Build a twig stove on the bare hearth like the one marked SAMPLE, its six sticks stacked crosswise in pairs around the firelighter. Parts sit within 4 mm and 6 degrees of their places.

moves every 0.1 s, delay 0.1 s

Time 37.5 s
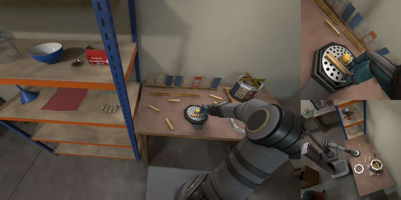C547 R582659360500600500507500600010t513525605i518548605m504548606e566560279

Rt501505499i500497499m500498499
Rt500502500i500499500m500499500
Rt500499500i500501500m500501500
Rt500499500i500501500m500502500
Rt500498500i500502500m500502500
Rt500498500i500503500m500503500
Rt500495500i500507500m500507500
Rt500490500i500513500m500512500
Rt500492500m500511500
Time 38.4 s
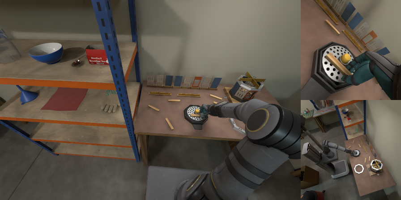C547 R582659360500600500507500600021t513520605i518554606m504554606e566560279

Rt500497500
hold
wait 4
R500499500
R500497500
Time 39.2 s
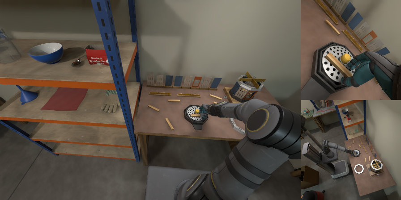C547 R582659360500600500507500600035t513515605i518563606m503563606e566560279

R500491500
R500484500
R500478501
R499477503
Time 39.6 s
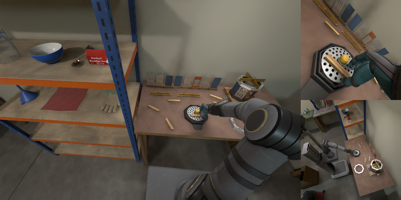C547 R582657360500600500507500600035t513515605i518563606m503563606e564558278

R491478513
R481481525500499500500
R470490538
R464499545500498499500
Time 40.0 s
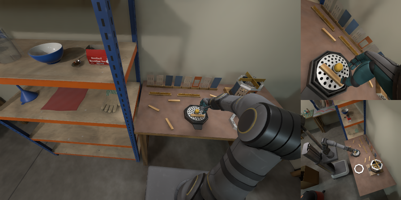C547 R579648364500600500507500600035t513515605i518563606m503563606e558557278

R461505549
R460506550500498500500
R460507550
R462509548501498500500
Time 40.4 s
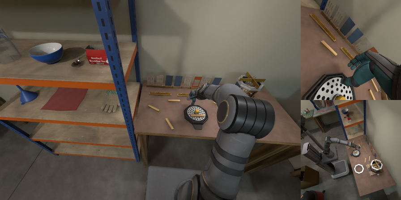C547 R564649384500600499504501600035t513515605i518563606m503563606e550564293

R467516542
R474521532
R485518519
hold
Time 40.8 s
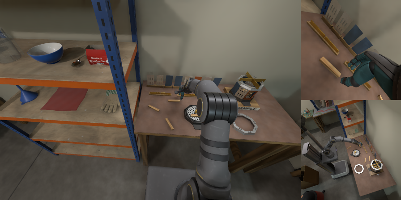C547 R553654397500600499503501600035t513515605i518563606m503563606e546571302

hold
hold
hold
hold
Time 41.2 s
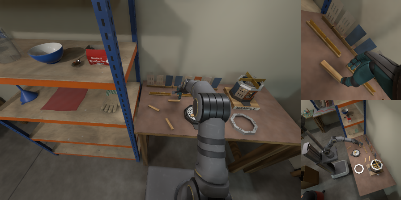C547 R551657399500600500503500600035t513515605i518563606m503563606e545573304

hold
R501499500
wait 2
R502511497t500508500i500494500m500494500
R502521496499499500500
R503527496t500508499i500493499m500494499
R502523498t500506499i500493499m500494499
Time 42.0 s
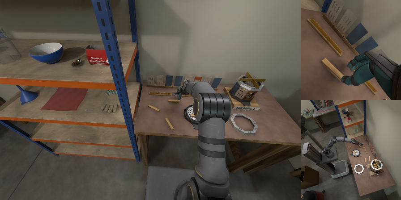C547 R552660398500600500502500600026t513521605i518559606m504559606e546574305

R501514499t500505500i500494500m500494500
Rt500503500
Rt500504500i500496500m500495500
Rt500505500i500494500m500494500
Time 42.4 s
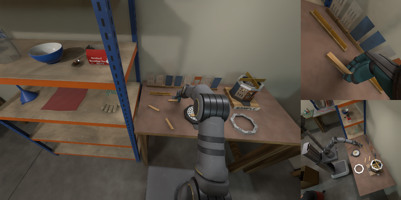C547 R552666398500600499502501600013t513526605i518552605m504553606e547576306

R500500500t499500500i500499500m500496500
Rt500506498i500497499m500499499
Rt501512496i499494497m500498498
Rt502517494i499491496m500496497
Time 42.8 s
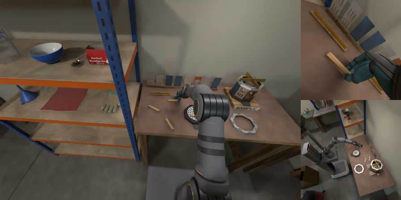C547 R552666398500600499502501600011t513527605i518550606m503550606e547576307

Rt501515495
Rt501515495i500490497m500494498
hold
R501498499t501514495i500491497m501495498
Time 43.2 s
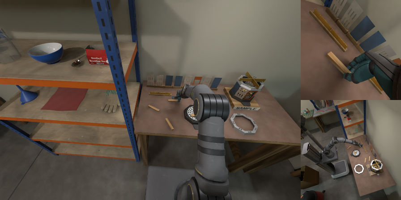C547 R552666398500600499502501600009t513528604i518550605m503550605e547576307

R502489498t501511496i500492497m501496498
R505478496t501510497i499494498
R515469489501501500500t501509498m500497499
R526467480500502500500t501508498i499496499
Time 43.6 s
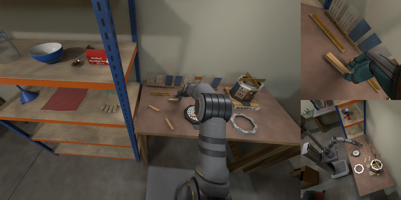C547 R553661397500600500502500600010t513528604i518550605m504550605e547574305

R536471472500502500500m500498499
R542478467500502500500t500507498
R546486464500502500500
R546491464500502500500
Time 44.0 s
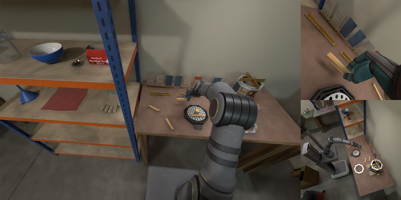C547 R568651385500600501505499600010t513528605i517550606m504550605e555564293

R543499467500502500500
R538507471500502500500
R526514480
R514517489t501506498
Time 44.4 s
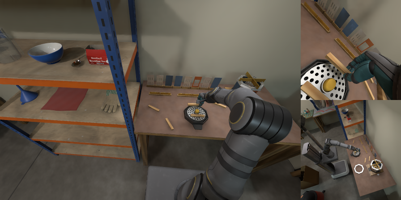C547 R581652375501600501507499600010t513528605i517550606m504551605e561562286

R505513497
R501507499499500500500
Ri500496499
hold
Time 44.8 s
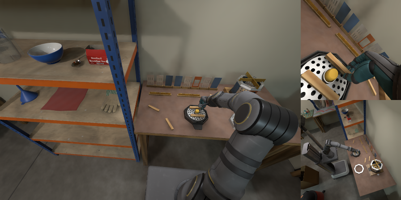C547 R583656373500600500507500600010t513527604i517550606m504550605e564563286

hold
R501501500
R501503500
R501505500500501500500
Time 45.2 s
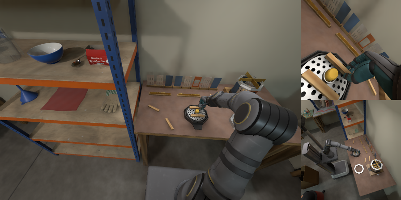C547 R584656373501600500507500600010t513527604i517550606m504550605e565563286

R501506501
R500507500
R500506500
R500505500
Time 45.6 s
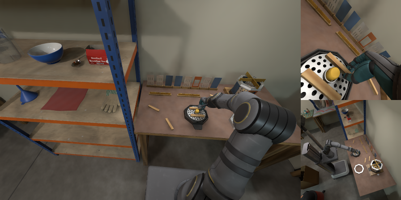C547 R584659373501600500508500600010t513527604i517550606m504550605e565564287

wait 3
Rt500503499i500498499m500499500
Rt500501500i500499500m500499500
Rt500499500i500501500m500501500
Rt500498500i500502500m500502500
Rt500498500i500503500m500503500
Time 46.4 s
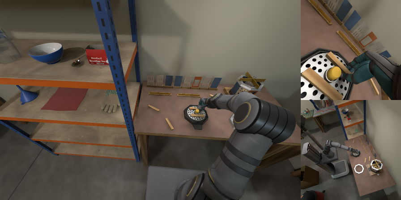C547 R584659373501600500508500600013t513526605i517551606m504551605e566564288

Rt500497500i500503500m500503500
Rt500492500i500509500m500508500
Rt500491500i500510500m500510500
hold
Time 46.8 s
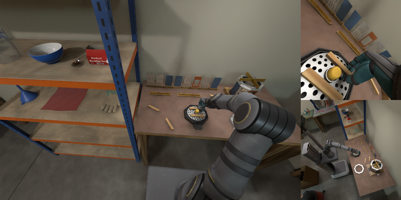C547 R584659373501600500508500600024t513520605i518557606m504557605e566564288

hold
hold
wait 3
R501499500
R501498500
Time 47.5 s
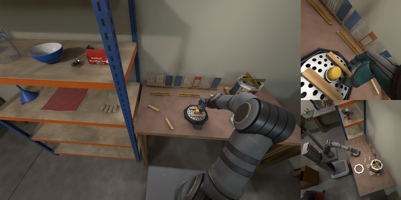C547 R584659373501600500508500600035t513515605i518563606m504563605e566564288

R500494500
R500488500
R500482500
R501478500
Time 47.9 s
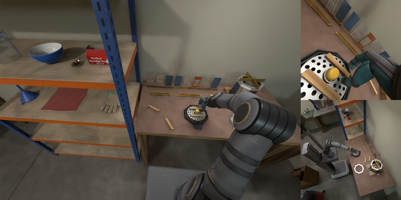C547 R584657373501600500508500600035t513515605i518563606m504563605e565563287

R507478502500503500500
R519481505500507501500
R534488509500512501500
R547498511500517500500e500511518
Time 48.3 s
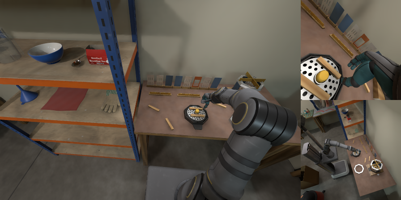C547 R588649374500600500514500599035t513515605i518563606m504563605e562561285

R554507513500520500500
R556511514500521500500
R557513514500521500500
R557513514500521499500
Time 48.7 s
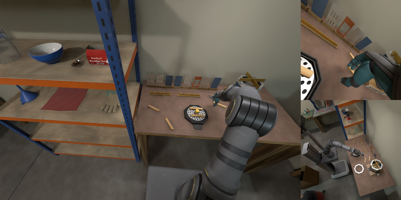C547 R607651378499600500538500593035t513515605i518563606m504563605e563567293

R554513513500519499500
R550511512501515499500
R538509509501509499500
R521505505
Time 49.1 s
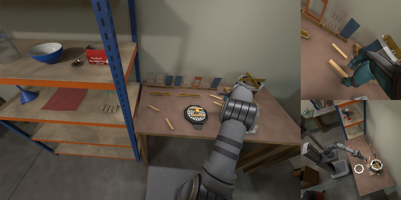C547 R627656383499600500557500582035t513515605i518563606m504563605e567579303

hold
hold
R500500500500501500500
hold
hold
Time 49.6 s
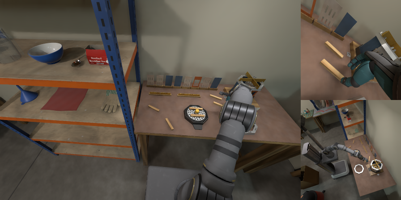C547 R630657384500600500559500581035t513515605i518563606m504563605e570583304

hold
R500511500500497500500t500506500i500493500m500495500
R500521500500495500500
R500526500500495500500t500506500i500493500m500495500
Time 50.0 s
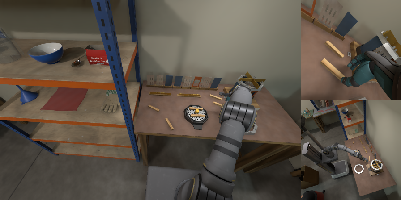C547 R630659384500600500558500582030t513518605i518560606m504561605e570584305

R500522500t500505500i500493500m500495500
R500514500t500504500i500493500m500495500
Rt500504500i500493499m500495500
Rt500504500i500492499m500495500
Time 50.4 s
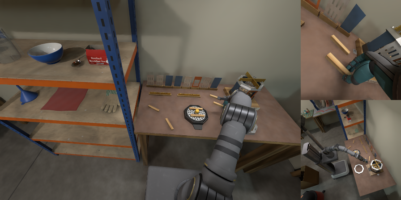C547 R630666384500600500555500584015t513524605i518550606m504554605e573588305

Rt500505500i500493500m500495500
Rt500500499i500499500m500494500
Ri500500499m500494500
Rt500504499i500497498m500499499
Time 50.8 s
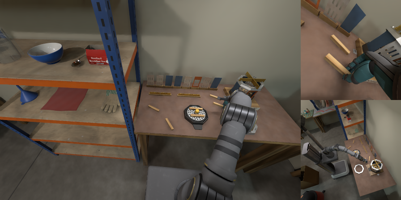C547 R630666384500600500555500584012t513524605i518548606m504549606e573588305

Rt501511498i500491498m500500499
Rt501516496i499488497m500498498
Rt501518495i499486496m500495498
Ri498486495
